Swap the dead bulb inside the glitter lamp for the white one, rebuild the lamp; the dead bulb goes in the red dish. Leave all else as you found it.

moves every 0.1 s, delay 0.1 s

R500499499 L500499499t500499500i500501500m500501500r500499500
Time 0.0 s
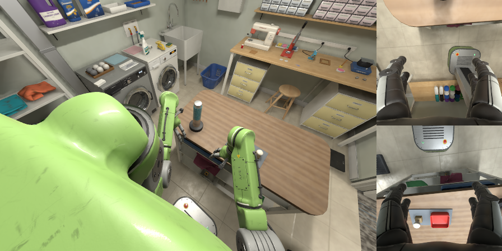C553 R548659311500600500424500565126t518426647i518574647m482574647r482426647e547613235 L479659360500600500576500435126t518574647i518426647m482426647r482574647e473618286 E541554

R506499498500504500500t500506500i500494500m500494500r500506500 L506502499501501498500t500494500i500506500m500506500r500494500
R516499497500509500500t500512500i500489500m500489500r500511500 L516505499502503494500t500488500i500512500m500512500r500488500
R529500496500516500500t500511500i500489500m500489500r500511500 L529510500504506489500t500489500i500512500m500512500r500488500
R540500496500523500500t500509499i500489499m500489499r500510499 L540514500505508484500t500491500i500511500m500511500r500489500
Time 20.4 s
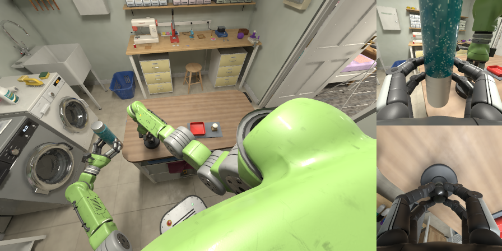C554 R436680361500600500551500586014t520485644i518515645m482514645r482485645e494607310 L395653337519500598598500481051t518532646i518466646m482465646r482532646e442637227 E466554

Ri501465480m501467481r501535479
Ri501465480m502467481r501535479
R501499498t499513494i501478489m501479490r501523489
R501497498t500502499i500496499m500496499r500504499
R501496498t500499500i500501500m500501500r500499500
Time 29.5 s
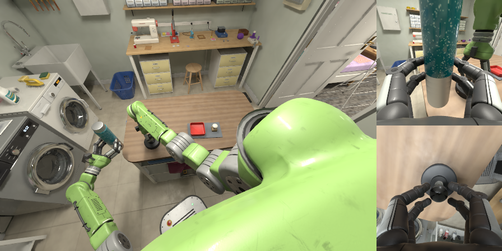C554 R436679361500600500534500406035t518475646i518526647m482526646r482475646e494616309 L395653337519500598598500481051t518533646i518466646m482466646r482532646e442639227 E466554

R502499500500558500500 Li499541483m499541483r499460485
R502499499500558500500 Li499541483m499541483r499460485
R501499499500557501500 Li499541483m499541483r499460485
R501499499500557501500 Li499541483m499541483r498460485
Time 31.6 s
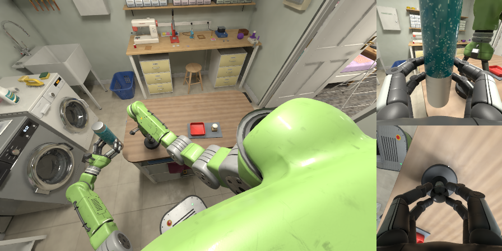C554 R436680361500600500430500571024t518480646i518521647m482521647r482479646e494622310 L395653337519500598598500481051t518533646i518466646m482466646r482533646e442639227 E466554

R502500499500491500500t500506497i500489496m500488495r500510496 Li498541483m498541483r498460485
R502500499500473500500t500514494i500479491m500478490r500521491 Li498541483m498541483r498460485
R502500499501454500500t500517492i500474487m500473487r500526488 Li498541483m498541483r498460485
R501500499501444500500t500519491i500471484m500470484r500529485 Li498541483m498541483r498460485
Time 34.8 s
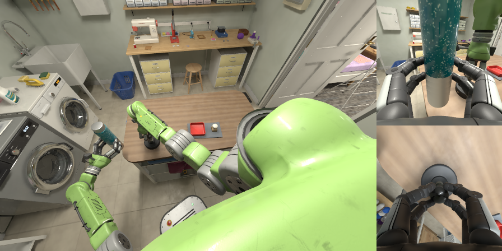C554 R436680361500600500542500591013t519486644i518515645m482516645r482484645e494611309 L395653337519500598598500481051t519532646i518466646m482466646r482533646e442639227 E466554

Rt499514494i501478490m501477490r501523490
R502497498t500503499i500494498m500494498r500506498
R502496498t500499500i500501500m500501500r500499500
R501496499t500499500r500499500
R501496499500507500500t500498499i500501499m500501499r500499499
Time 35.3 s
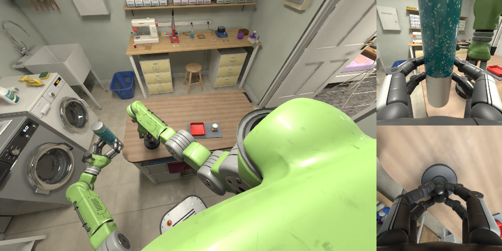C554 R437679361500600500543500590018t520484645i518518646m482518646r482482646e495611309 L395654337519500598598500481051t519532646i518466646m482466646r482533646e442639227 E466554

R502497499500528500500i500501499m500501499r500498499
R502497499500547500500t499494500i500505500m500505500r500495500
R502499499500556500500t499492501i500506501m500506500r500493501
R501499499500558500500t499492502i500507501m500505501
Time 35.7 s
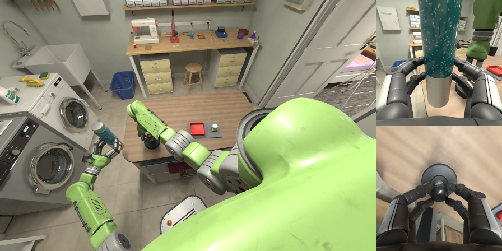C554 R436679361500600500585500553028t519478645i518522646m482522646r482478645e494612310 L395653337519500598598500481051t519532646i518466646m482466646r482533646e442639227 E466554

R501499499500558500500t500496501i500504501r500497501
R501499499500557500500t500499501i500501501
R502500499500557500500
R502499499500558501500
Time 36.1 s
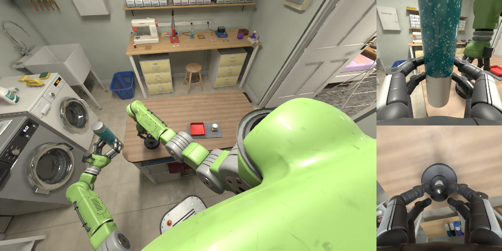C554 R436679361500600500596500473036t519474646i518526647m482525646r482475646e494615309 L395653337519500598598500481051t519532646i518466646m482466646r482533646e442639227 E466554

R501499499500558501500
R501499499500557500500
R501499499500557500500
R502499499500557500500
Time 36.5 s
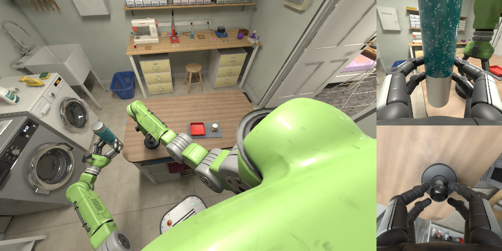C554 R436679361500600500545500410035t519474647i518525647m482525646r482475646e495618309 L395653337519500598598500481051t519532646i518466646m482466646r482533646e442639227 E466554

R502499499500558500500
R501499499499558500500
R501499499499558500500
R501499500500557500500
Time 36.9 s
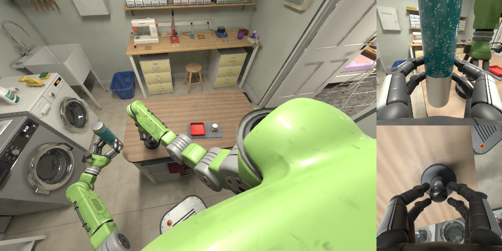C554 R436679361500600500463500407035t519474647i518525647m482525646r482475646e494619310 L395653337519500598598500481051t519532646i518466646m482466646r482533646e442639227 E466554

R502499499500557500500
R501499499500557500500
R502499499500557500500
R502499499500558501500
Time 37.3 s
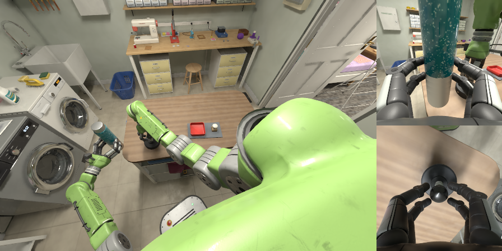C554 R436679361500600500411500455035t519474647i518525647m482525646r482475646e494621310 L395653337519500598598500481051t519532646i518466646m482466646r482533646e442639227 E466554

R501498499500558501500
R501499499500557500500
R501499500500557500500
R501499499500551500500
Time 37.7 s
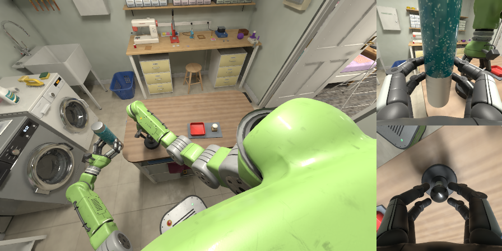C554 R436679361500600500411500546035t519474647i518525647m482525646r482475646e494622310 L395653337519500598598500481051t519532646i518466646m482466646r482533646e442639227 E466554

R502499499500530501500
R502499499
R502499499500501500500
hold
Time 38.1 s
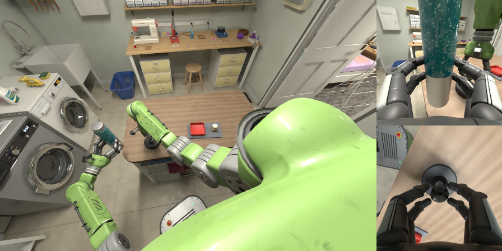C554 R436679361500600500426500568035t519474647i518525647m482525646r482475646e494623310 L395653337519500598598500481051t519532646i518466646m482466646r482533646e442639227 E466554

hold
R501500499t500504500i500495500m500497500r500503500
R501501499t500509500i500494500m500491500r500509500
Rt500505500i500494500m500496500r500509500
Rt500505500i500494500m500495500r500504500
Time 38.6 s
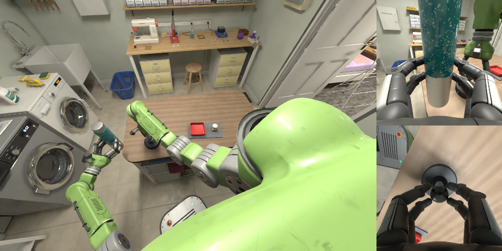C554 R436679361500600500426500567025t519480647i518521647m482521646r482480646e494623310 L395653337519500598598500481051t519532646i518466646m482466646r482533646e442639227 E466554

R502499499500497500500t500501500i500498500m500499500
R502500499500491500500t500508497i500489496m500488496r500511496
R501500499500473500500t500516493i500477489m500476490r500523490
R501500499500454500500t500519491i500472485m500472486r500528486
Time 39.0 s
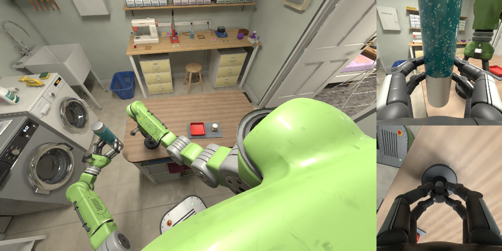C554 R436679361500600500420500560017t519484646i518517646m482518646r482483646e494622310 L395653337519500598598500481051t519532646i518466646m482466646r482533646e442639227 E466554

R501500499500444500500t499518491i500472485m500472486r500528486
R502499499500443500500t499520490i500470484m500469484r500531484
R502499499500443500500t499523488i500466481m500466481r500535480
R501499499500443500500t499524487i500465479m500464479r500536478
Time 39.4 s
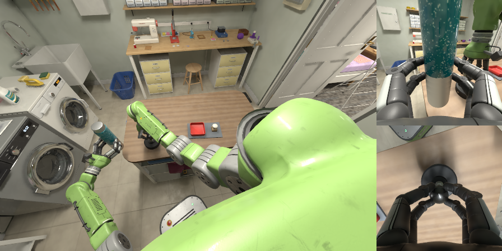C554 R436680361500600500401500485014t519486645i518515645m482516645r482484645e494621310 L395653337519500598598500481051t519532646i518466646m482466646r482533646e442639227 E466554

R501499499500442500500r500536479
R501499499500442500500i500465479
R501499499500442500500
R501499499500443500500
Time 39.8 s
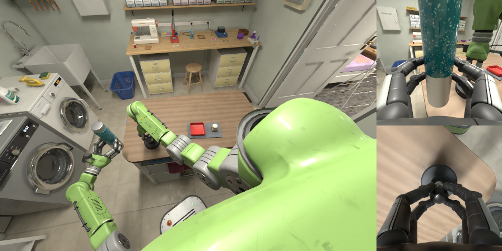C554 R436680361500600500437500423013t520486645i518515645m482516645r482484645e494621310 L395653337519500598598500481051t519532646i518466646m482466646r482533646e442639227 E466554

R501499499500443500500
R501499499500442500500
R501499499500442500500e499491501 Le499501501
R501499499500442500500
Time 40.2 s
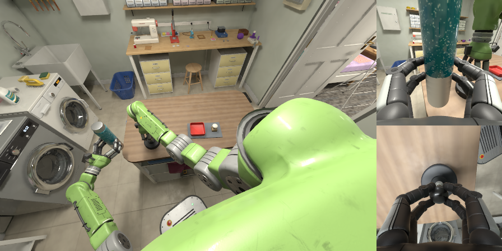C554 R436679361500600500525500403013t520486644i518515645m482516645r482484645e494618310 L395653337519500598598500481051t519532646i518466646m482466646r482533646e442639227 E466554

R501499499500443500500
R501499498500443500500
R501499498501442501500
R501499498501442501500
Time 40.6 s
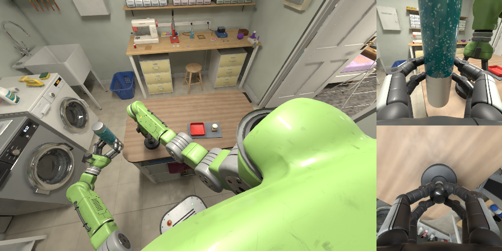C554 R436680361500600500588500453013t520486644i518515645m482516645r482484645e494616309 L395654337519500598598500481051t519532646i518466646m482466646r482533646e442639227 E466554

R501499498500442500500 Lt499473491i501541483m501541483r501460485
R501499498500443500500 Li501541483m501541483r501460485
R501499498500443500500 Li501541483m501541483r501460485
R501499498501443500500 Li501541483m501541483r501460485
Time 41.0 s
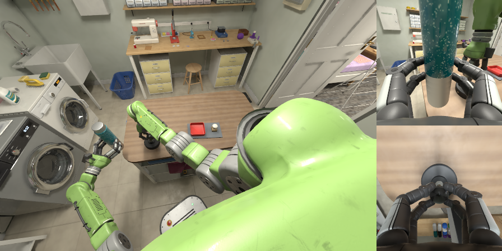C554 R436680361500600500594500534012t520486644i518515645m482516645r482484645e494614309 L395654337519500598598500481051t518533646i518466646m482466646r482533646e442639227 E466554

R501499499501442500500 Li501541483m501541483r501460485
R501498499500446500500 Li501541483m501541483r501460486
R502497499500466500500
R501496499500487501500
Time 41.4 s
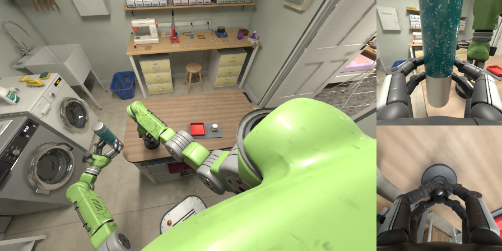C554 R436679361500600500543500590012t520486644i518515645m482516645r482484645e494612310 L395654337519500598598500481051t518533646i518466646m482466646r482533646e442639227 E466554

R501496499
R501495499t499518491i500472485m500472485r500529485
R502496499t499515493i500475488m500475488r500526488
hold
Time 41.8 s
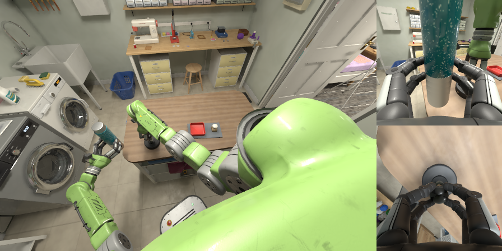C554 R436678361499600500538500592013t520486644i518515645m482516645r482484645e495612309 L395654337519500598598500481051t518533646i518466646m482466646r482533646e442639227 E466554

hold
hold
R503489500
R506480500500501500500
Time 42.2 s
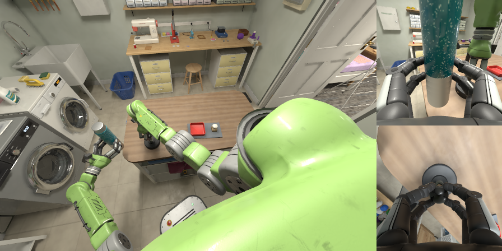C554 R437677361499600500538500592013t520486645i518515645m482516645r482483645e495611309 L395654337519500598598500481051t518533646i518466646m482466646r482533646e442639227 E466554

R515482503502507501500t499517492i500473486m500473486r500528486
R525491505505514501500t499520490i500470483m500469483r500532483
R532497508506517502500t499522488i500467480m500466480r500535480
R534499508506518502500t498523487i500465479m500465479r500537478
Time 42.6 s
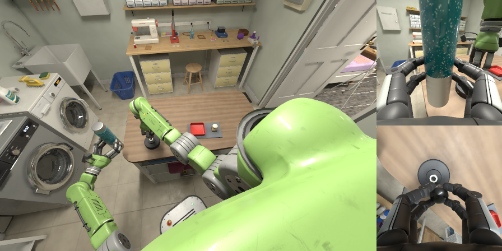C554 R445672364498600506553496585012t520486644i518514645m482515645r482484645e502614306 L395654337519500598598500481051t518533646i518466646m482466646r482533646e442639227 E466554

R535501509506519502500
R534501509506519502500t498523488
R534501509506518502500e520508488 Le499501501
R534501508506518502500
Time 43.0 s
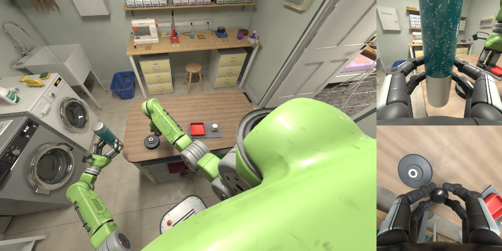C554 R457672368497599514572492569012t520487644i518514645m482516645r482484645e509618302 L395654338519500598598500481051t518533646i518466646m482466646r482533646e442639227 E466554

R534500508506518502500
R535500508507519501500
R535501509507519501500
R533501508506518502500
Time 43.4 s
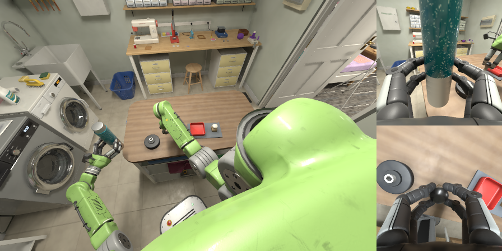C554 R473673373499597525589489544012t520487644i518514645m482516645r482484645e519623295 L395654338519500598598500481051t518533646i518466646m482466646r482533646e442640227 E466554

R533501509506518502500
R534501509506518502500
R534501508507519502500
R534501508507519502500
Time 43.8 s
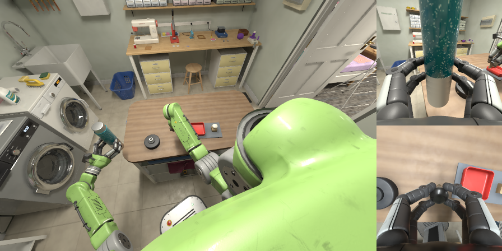C554 R487673377504594533598490517012t520487644i518514645m482516645r482484645e525626291 L395654338519500598598500481051t518533646i518466646m482466646r482533646e442640227 E466554

R534501508506518502500
R534500509506518502500
R533500509507519502500t499517492i500472486m500471485r500529485
R533501509507519501500r500530485
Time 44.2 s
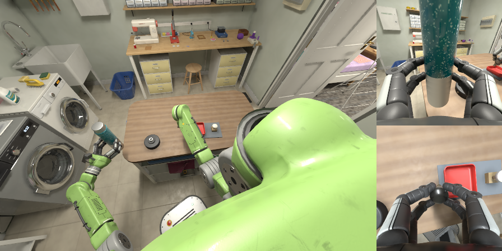C554 R501674381510591540599493490012t520487644i518514645m482516645r482484645e528629288 L395654338519500598598500481051t518533646i518466646m482466646r482533646e441640227 E466554

R533501508506518502500t499520490i500469483m500468482r500533482
R533501508506518502500t499519491i500470484m500469484r500532483
R530504508506517502500t498515493i500476488m500475488r500526487
R525508506506516501500t498516492i500474486m500473486r500528486
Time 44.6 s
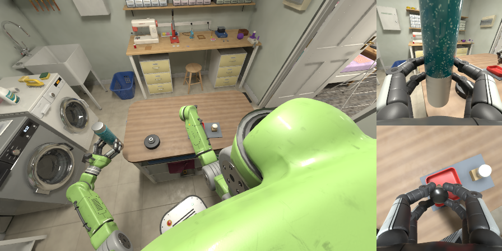C554 R514675385518588543593498464012t520487644i518515645m482516645r482484645e530630287 L395654338519500598598500481051t518533646i518466646m482466646r482533646e441640227 E466554

R516512503504510500500t498519491i500470484m500469483r500532483
R508514501t499516492i500474486m500473486r500528486
R503511500t499515493i500476488m500475487r500526487
R502506499
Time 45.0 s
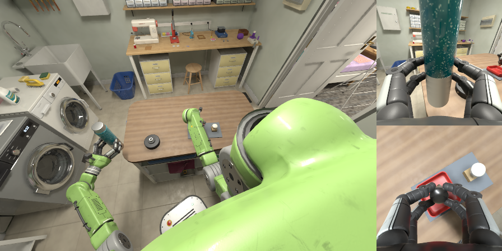C554 R519680387522587544590500456012t520486644i518515645m482516645r482484645e531632286 L395654338519500598598500481051t518533646i518466646m482466646r482533646e441640227 E466554

R501502499
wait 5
R500499499
hold
hold
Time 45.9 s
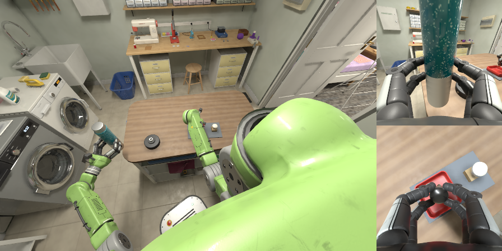C554 R519681387522587545590500456012t520486645i518515645m482516645r482483645e531632286 L395654338519500598598500481051t518533646i518466646m482466646r482533646e441640227 E466554

hold
R500506498
R500513498500500501500
R501516499
R501514500
